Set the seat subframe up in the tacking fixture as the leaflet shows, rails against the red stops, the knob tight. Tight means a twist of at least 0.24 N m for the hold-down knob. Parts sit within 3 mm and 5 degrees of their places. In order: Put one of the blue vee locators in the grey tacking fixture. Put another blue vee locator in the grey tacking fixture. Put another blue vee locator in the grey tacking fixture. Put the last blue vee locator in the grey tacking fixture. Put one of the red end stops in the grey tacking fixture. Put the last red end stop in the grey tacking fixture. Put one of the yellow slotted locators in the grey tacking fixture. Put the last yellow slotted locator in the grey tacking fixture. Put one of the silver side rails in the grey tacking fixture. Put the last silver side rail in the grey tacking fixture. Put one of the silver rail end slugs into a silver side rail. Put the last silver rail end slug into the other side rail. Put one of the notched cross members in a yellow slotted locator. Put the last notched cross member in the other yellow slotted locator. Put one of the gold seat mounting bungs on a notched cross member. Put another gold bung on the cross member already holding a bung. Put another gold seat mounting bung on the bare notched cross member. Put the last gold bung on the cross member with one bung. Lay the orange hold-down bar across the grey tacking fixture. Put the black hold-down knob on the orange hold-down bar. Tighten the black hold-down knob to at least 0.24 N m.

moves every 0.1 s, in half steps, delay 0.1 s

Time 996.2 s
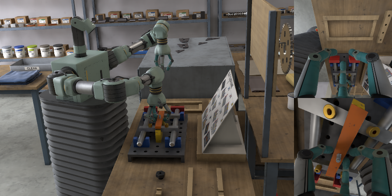C521 R500689674501600505404500529040t500462642i527513634m491513631e455627616 L514650762500600500593500536035t500526647i522487647m477487647e500616826

R496424447498484499500t500501501m488503506
R497436410498472499500t500504498
R495464380498462499500t500505495
R493494361498454499500t500505493
R495512353498452499500t500504495
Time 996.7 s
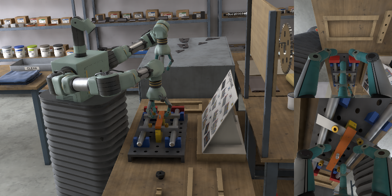C521 R500678662501600504401500517061t500459644i532518639m468519639e449618610 L514650763500600500593500536035t500526647i522487647m477487647e500616826

R495522353498452499500
R495528353496452498500
R495534358496452498500
R495540358496452498500
R494546360496454498500
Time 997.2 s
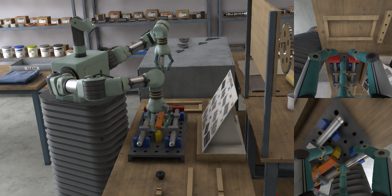C521 R500683633500600503401501483058t500463639i532518639m468519639e437618599 L514650762500600500593500536035t500526647i522487647m477487647e500617826

R494552360496454498500
R495556362496454498500
R494558364496454498500
R493560370498456499500
R494560378496460498500
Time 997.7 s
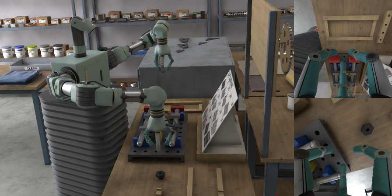C521 R499692608500600502410501456058t500463639i532518639m468519639e430623594 L514650762500600500593500536035t500526647i522487647m477487647e500617826

R495556395498466499500
R496552416496472498500
R495542445498480499500
R497532470
R498518490
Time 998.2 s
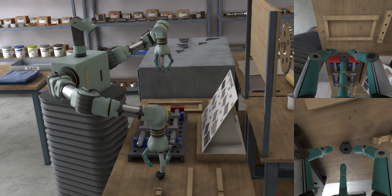C521 R499705584500600501425500434058t500463639i532518639m468519639e430630593 L514650762500600500593500536035t500526647i522487647m477487647e500617826

R499508497
hold
hold
hold
hold
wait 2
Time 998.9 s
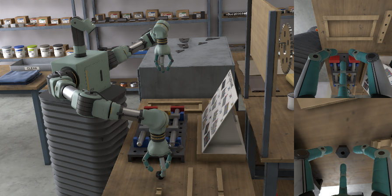C521 R499708583500600500426500432058t500463639i532518639m468519639e431632593 L514650762500600500593500536035t500526647i522487647m477487647e500617826

R496498503
hold
hold
R497496501
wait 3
R497498501
hold
hold
R498506499498498499500t500504496i497498495m503497495
R498516499498496499500t500504498i498499499m502498499
R498526499t500505499i493496498m507496498
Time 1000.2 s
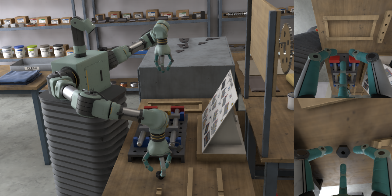C521 R499708583500600500426500432056t500464638i531518638m469518638e430632593 L514650762500600500593500536035t500526647i522487647m477487647e500617826

R497532501500496500500t500500499i499500498m501499498
R497528501t500501499i498499499m501499499
R497522501t500503499i494497497m505497497
Rt500500498i501501498m499501498
Rt500501499i498499498m502499498
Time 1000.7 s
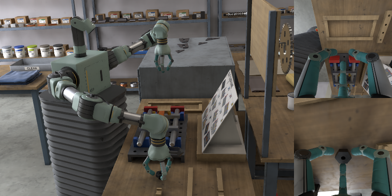C521 R499714583500600500428500431046t500468636i526515635m473515635e431636594 L514650762500600500593500536035t500526647i522487647m477487647e500617826

Rt500498499i504502500m496502500
hold
hold
Rt500505499i497499499m503498499
hold
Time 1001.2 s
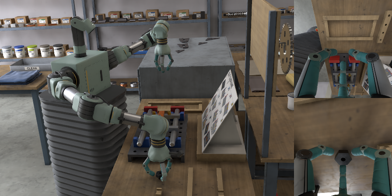C521 R499714583500600500428500431049t500467634i528516634m472516634e431636594 L514650762500600500593500536035t500526647i522487647m477487647e500617826

Rt500504499i497498499
Rt500505499i495497499m505497499
Rt500508499m505497499
Rt500506500i496497500m505498500
Rt500499500i500500501m505498500
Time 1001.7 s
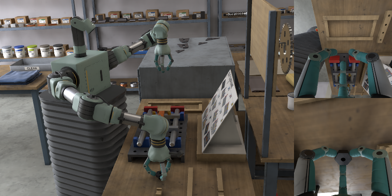C521 R499714583500600500428500431034t500476633i522513632m478512633e431636594 L514650762500600500593500536035t500526647i522487647m477487647e500617826

Rt500501498i495497497m504497497
Rt500505496i491494494m508495494
Ri490495494
R497490501
R497474501i492496496
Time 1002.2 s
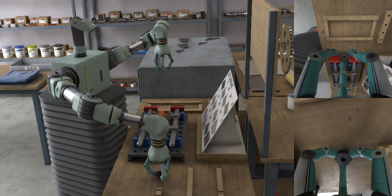C521 R499714583500600500428500431031t500476632i521512632m480511632e431636594 L514650762500600500593500536035t500526647i522487647m477487647e500617826

R497450512500494500500
R499426530500484500500
R500414555500470500500
R501418576500460500500
R501428587500452500500
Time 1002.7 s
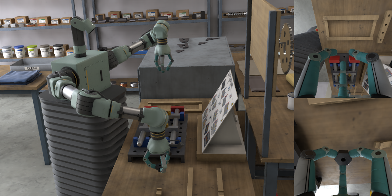C521 R499705587500600500433500426031t500477632i521512632m480511632e430630593 L514650762500600500593500536035t500526647i522487647m477487647e500617826

R502436594500450500500
R502440594500448500500
R503444597500448500500
R502448594502448501500
R502450594502448501500
